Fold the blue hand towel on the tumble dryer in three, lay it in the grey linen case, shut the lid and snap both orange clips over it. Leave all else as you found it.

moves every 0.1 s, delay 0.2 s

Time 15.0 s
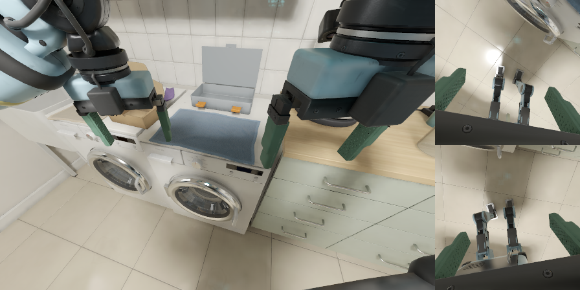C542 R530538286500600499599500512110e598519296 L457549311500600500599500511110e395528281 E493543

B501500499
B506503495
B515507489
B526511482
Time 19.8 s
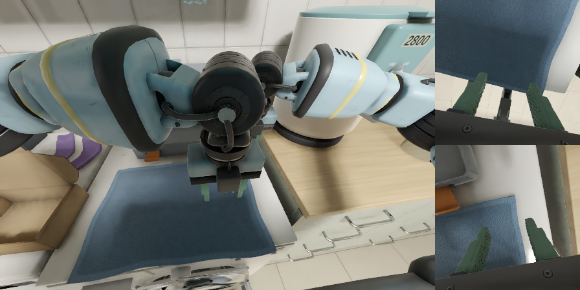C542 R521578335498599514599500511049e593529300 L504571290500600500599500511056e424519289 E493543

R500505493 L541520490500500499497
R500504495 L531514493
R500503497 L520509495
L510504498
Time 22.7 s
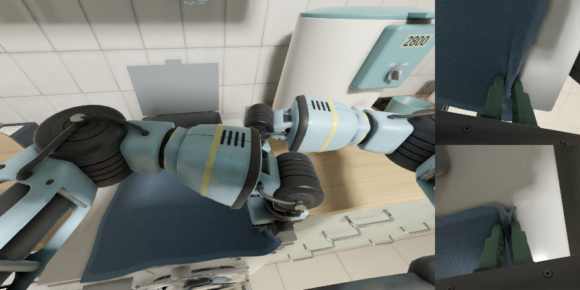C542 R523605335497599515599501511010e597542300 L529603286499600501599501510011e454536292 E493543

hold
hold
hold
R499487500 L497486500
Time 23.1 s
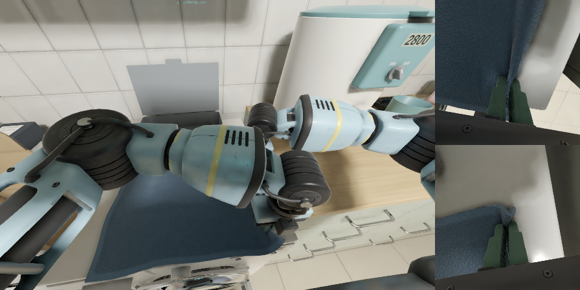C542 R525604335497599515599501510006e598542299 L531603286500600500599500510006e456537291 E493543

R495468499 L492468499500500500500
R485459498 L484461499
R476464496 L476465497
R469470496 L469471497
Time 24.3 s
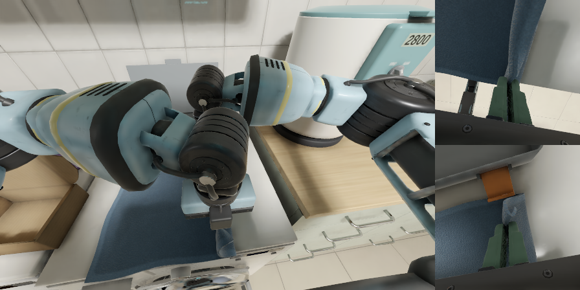C543 R491584331499599515599500511006e569530306 L497582282501600500599499511004e422526290 E493543

R474529497 L474528497
R482530499 L482530498
R488531499500500500522 L488531498500500500523
R491520499 L491519499
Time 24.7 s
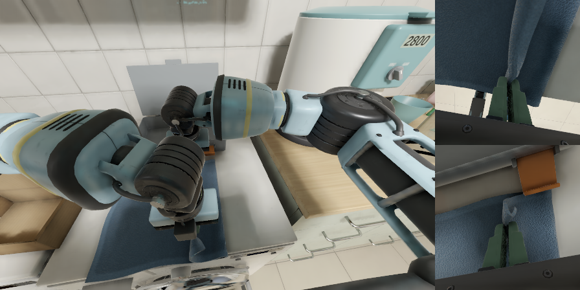C542 R479592330499599515599500511006e555535307 L485591281500600500599500511004e408531287 E493543

R491506499500500500536 L491506500500500500540
R490498499 L491498499
R488496499500500501511 L489496498500500500514
R485494498 L485494498
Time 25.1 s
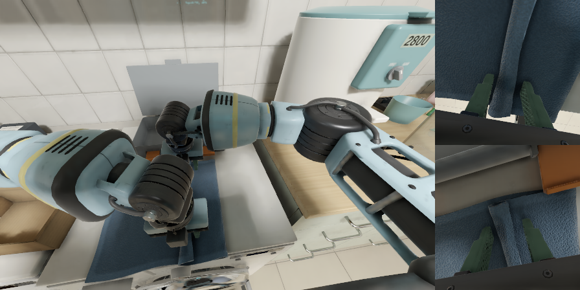C542 R473601330499599515599500511048e550540306 L479599280500600500599500511045e403537286 E493543

R481490497500500500496 L480491499500500501496e480490489
R478482497 L478483498
R478474497500500500494 L478474497500500500496
R481466497 L481466497
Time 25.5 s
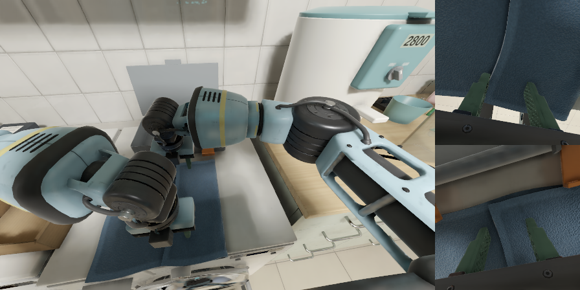C543 R466597329498599515599500511049e544539305 L472596280500600500599500510048e397535282 E493543

R485463498 L485464499
R492476499 L492476499
hold
R500500501
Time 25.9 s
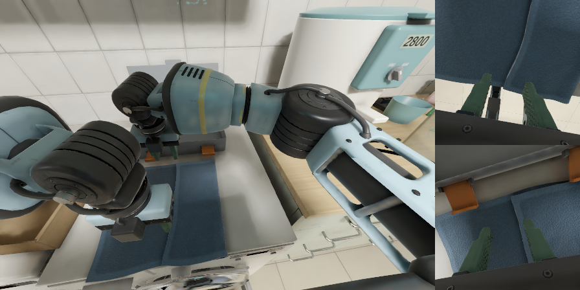C542 R459583328498599515599500511044e535532302 L465582279501600501599499511044e388528276 E493543

L500500501
hold
B500504500
B500511500
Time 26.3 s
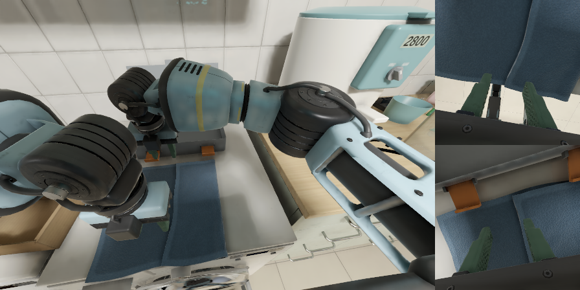C543 R458583328498599515599500511044e534531301 L464582279500600500599500511044e387527275 E493543

B500518500
B500524501
B500529501
B500533500
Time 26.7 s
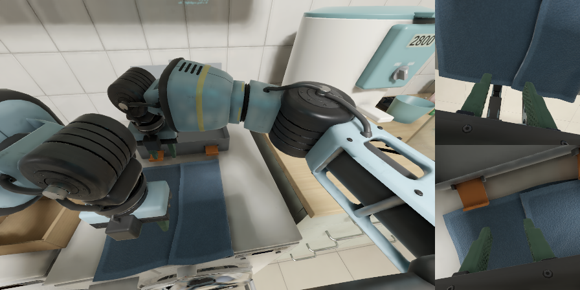C543 R458583328498599515599500511044e534531301 L464581279500600500599500511044e387527275 E493543

R500500500 B500534500
B500533501
B500530501
B500525500
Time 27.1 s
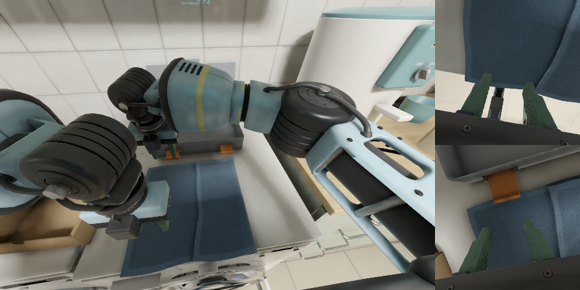C542 R458583328498599515599500511044e537531302 L465582279500600500599500511044e390527276 E493543

B500519500
B500512500
hold
hold
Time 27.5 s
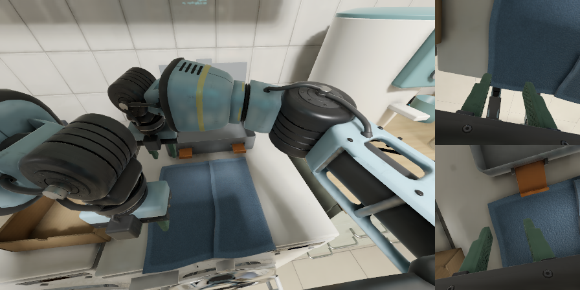C542 R459583328498599515599500511044e536531302 L465582279500600500599500511044e389527275 E493543

hold
R498510499 L498510499 B500501500
R495522498 L495521498
R492532497 L492531498
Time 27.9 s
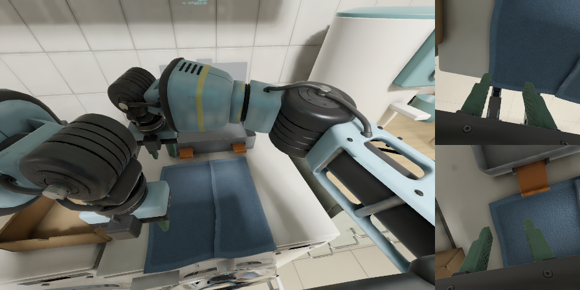C542 R458583328498599515599500510044e534531302 L464582279500600500599500511044e387527275 E493543

R493536496500499500500 L492536498500499500500
R495534497 L495534498
R496529498 L496529498e498514499
R497523499 L498522499
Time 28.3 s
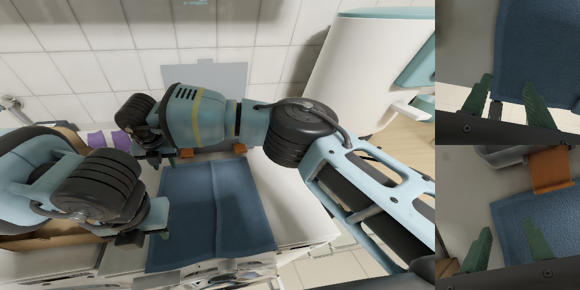C542 R456597327498599515599500512044e532537301 L461595278500600500599500511044e385535275 E493543

R499517499500500500486 L499516500500500500485
R501508500 L501508500
R502504500500500500490 L502503500500500500490
R501504501500500500490 L501503500500500500490
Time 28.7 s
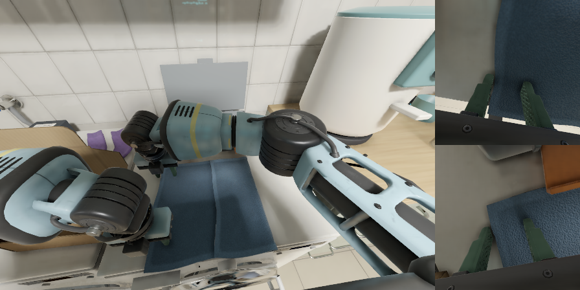C542 R455605326498599515599500511037e531543301 L461604278500600500599500511031e384540275 E493543

R502504501500500500490 L501503500499500500490
R503504501500500500490 L501503500499500501490
R503504501500500500490 L501503500499500501491
R502504501499500500490 L500503500500500501495
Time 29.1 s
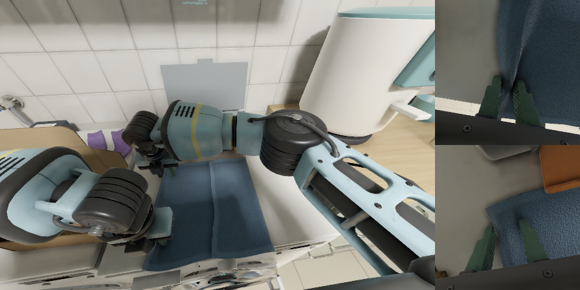C542 R455605326498599515599500512034e531543301 L462604278501600500599499511012e385540275 E493543

R500504501499500500490 L500503500500500500495
R500504501500500501490 L500503500499500500495
R499503500500500501493
R499503500500500500495
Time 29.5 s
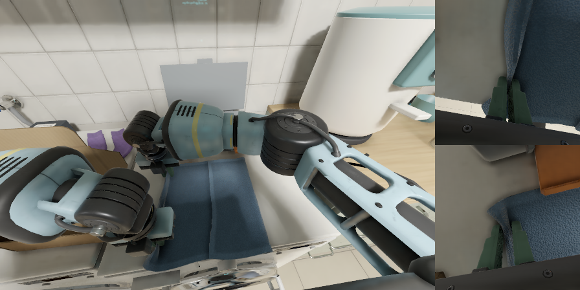C542 R456605327499599515599499512010e532543302 L462604278500600501599500511004e385540276 E493543

hold
L500503500500500500490
R500504501
hold
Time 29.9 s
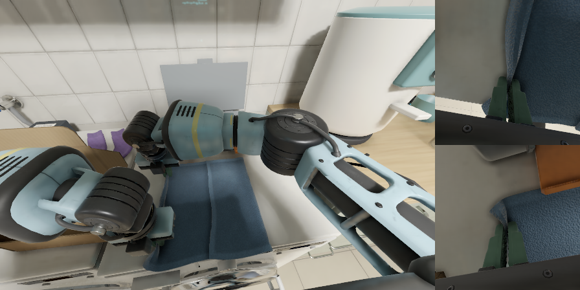C542 R456605327499599515599499511005e532543302 L462604278500600500599500511004e385540276 E493543

R500503501500500501490
hold
hold
R504485501 L503485500
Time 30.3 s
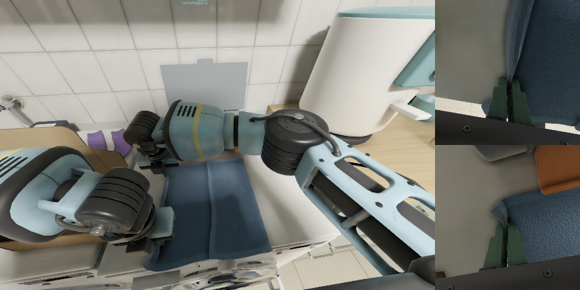C542 R456605327498599515599500511004e532543302 L462604278500600500599500511004e385540276 E493543

R509467501 L509468501
R518459502 L518461502500500501500
R527464502 L526464502
R535470505 L534470504
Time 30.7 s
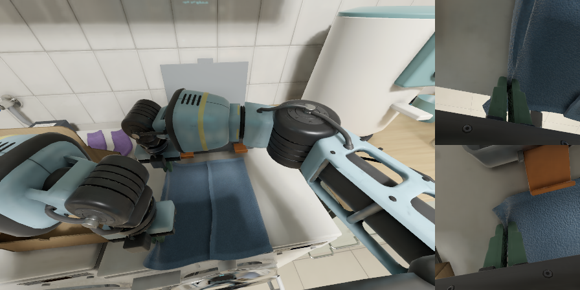C543 R459596327498599515599500511004e535539302 L465595278500600500599500511004e387536276 E493543

R541475506 L540475505
R547481506 L545482506e546483519
R550488506 L548488506e548485516
R551496506e549499502 L550496506e550492515
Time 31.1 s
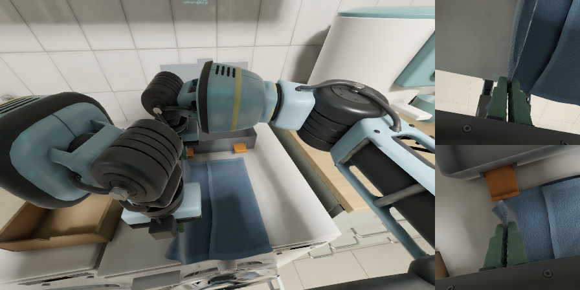C543 R474584329498599515599500511004e549532305 L480583280500600500599500511004e401528284 E493543

R551504506 L549503505e548501513
R547506507 L547508507e548501509
R544519505 L542518505
R537522505 L536522504
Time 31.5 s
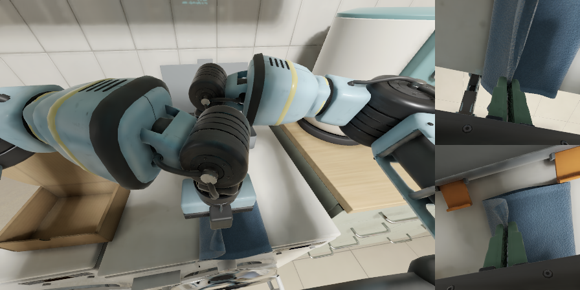C542 R496583331498599515599501511004e570530306 L501582282499600500599501511004e422525290 E493543

R530525505 L530526504
R521531503 L520531503
R513530503500500500523 L513531501500500499523
R510519502 L509519501
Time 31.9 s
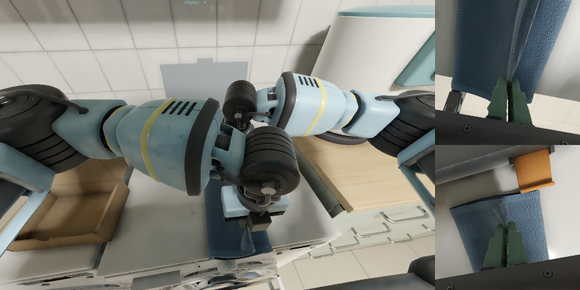C542 R511592333498599515599500511004e585535304 L516591284499600500599501511004e439529292 E493543

R509506501500500500540 L509505501500500500537
R510498501500500500529 L510498501
R511496501500500500520e510494496 L512497501500500500514
R515494502 L515494502
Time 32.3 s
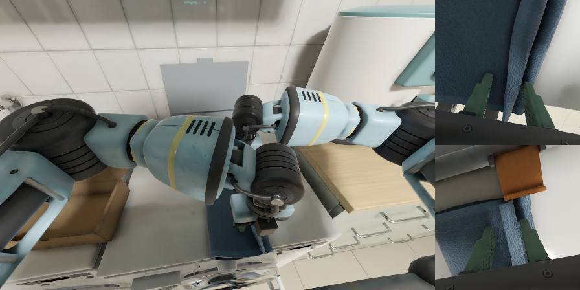C543 R515599333498599515599500511035e590540302 L520598284500600500599500511041e444534293 E493543

R519491502500500500505 L518490502500500500506
R519483502 L518483502
R514476502500501500500 L515477502500499500500
R505479501499507500500 L506480500501493499500
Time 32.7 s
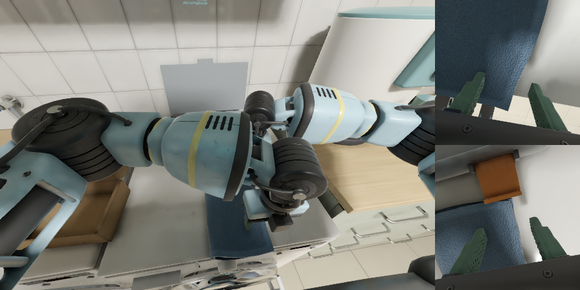C542 R522596334498599515599500511060e595538300 L527595285499600500599501511061e450533292 E493543

R497487501498513499500 L498487498502486499500
R493491502497517499500 L494491496502483499500
R493492502497518500497 L494491496501482499497
R494494501497518500500 L494493496501482499500
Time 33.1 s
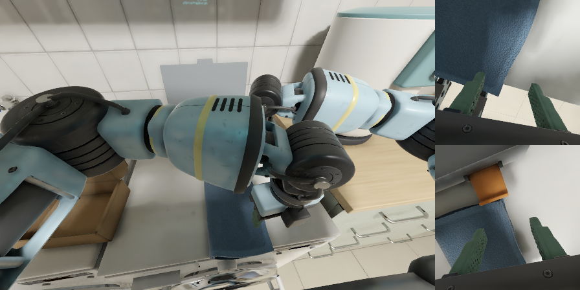C542 R524589335500599514600500502060e597534300 L529588285500600501598500522061e452529291 E493543

R494496501497518500500 L494496496501482499500
R493498501497518500500 L494499497502482499500
R493499501498518500500 L494500497502482499500
R493501501498518499500 L494501496501482499500
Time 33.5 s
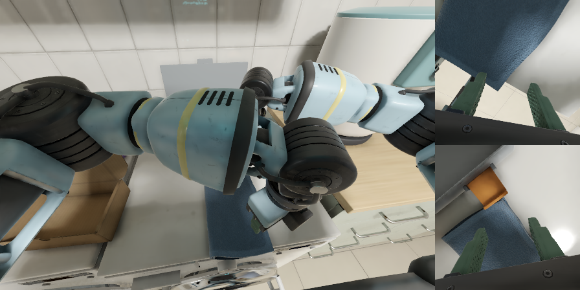C542 R522586336503600509597499475057e591533301 L526585283501600503588497547058e449526291 E493543

R493501501497518499497 L494501496501482499497
R493501501497518500500 L494501496502482499500
R493501501497518500500e491498502 L495500497502482499500
R494501501497518500500e491498502 L495500496501483499500
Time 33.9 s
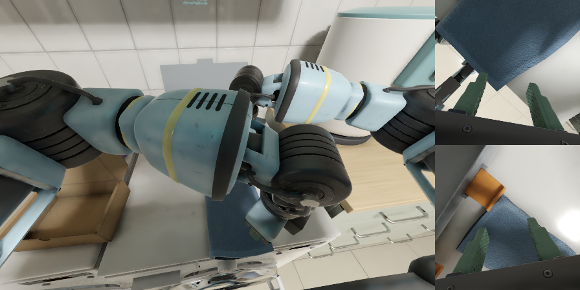C542 R519586336506600504587497450054e586533303 L524585282502600506573494568055e447524291 E493543

R493500501497517500500e491499502 L494501496501483499500
R493501501497517500500e491499502 L494501496501482499500
R493500501498518500497e491500502 L494501497502482499497e498492498
R494500502498518500500 L494501496502482499500
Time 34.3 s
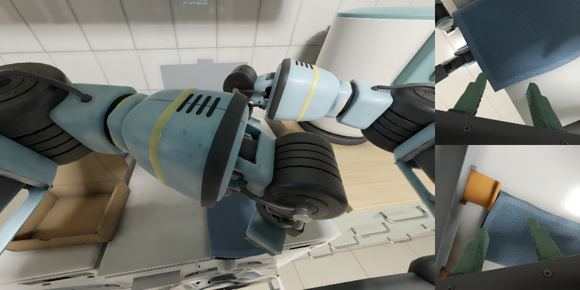C542 R516586337506600498570494429054e582533304 L522585280502600509552491585055e446522291 E493543

R493501501497518500500 L494501496501482499500
R493501501497518500500 L494500496501482499500
R493501501497518500500 L494500497502482499500
R493501501497517500500 L495501496502483499500
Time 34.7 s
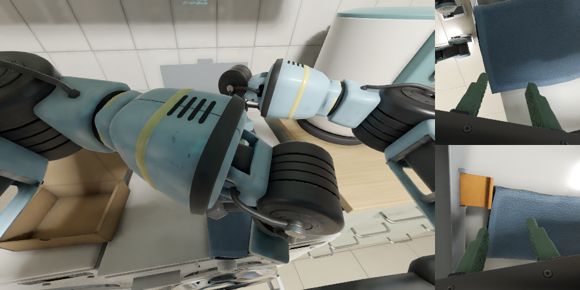C542 R512587337505600492546490412051e578533305 L519586278501599512524488596052e445519290 E493543

R492500501498517500500 L495501496501483499497
R493500501498515500500 L495500497501485499500
R495500501498511500500 L495500498501489500500
R497500501499507500500 L497501498501493500500
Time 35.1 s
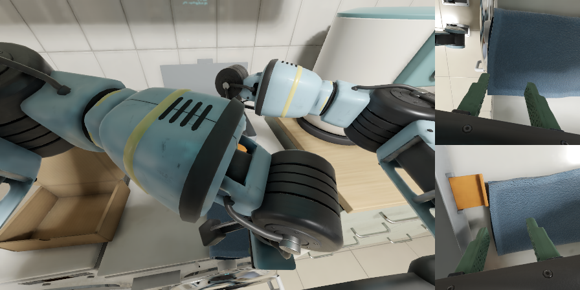C542 R509587338503599487522487403051e575534306 L516586277499599514499486599049e444518289 E493543

R498500501500504500500 L499501499500495500500
R499500500500502500500 L500500499
hold
hold
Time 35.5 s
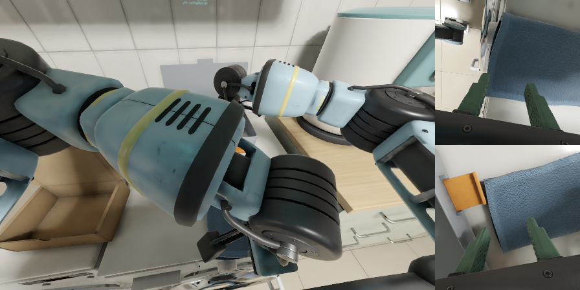C542 R508587338501599486512486402051e574534306 L515586276498599515488485598049e444517289 E493543

hold
R501513501 L500513499
R501527501 L501526498
R502535500 L502534498
R502534500 L502534498
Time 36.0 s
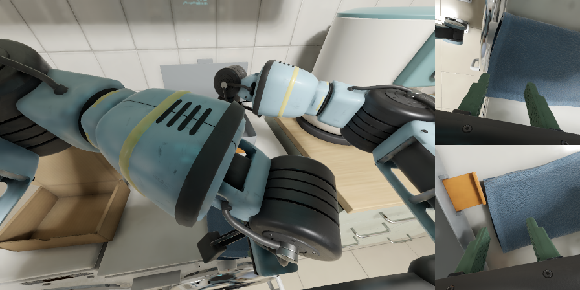C542 R508588338501599486512486402051e574535306 L515588276498599515488485598049e444518290 E493543

R501529500 L501528498e507512502
R500520500500500500485e499507500 L500520500500500500487
R500510498 L499510503
R500503496500501500490 L499504504500500499490
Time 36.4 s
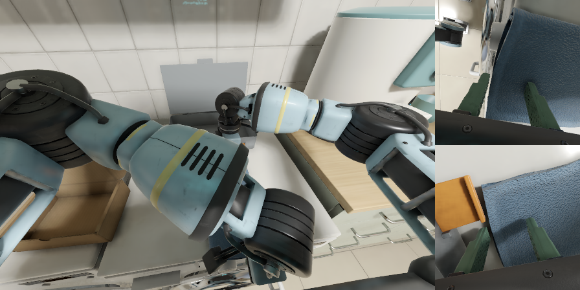C542 R509601338501599485512485402051e574542306 L516600275498599515489485598049e448524291 E493543

R501503494500501500490 L499504505499500500490
R501502494500500500490 L499504506499500500490
R501503494500500500490 L499504506499500500490
R501503494500500500490 L499504506499500500490
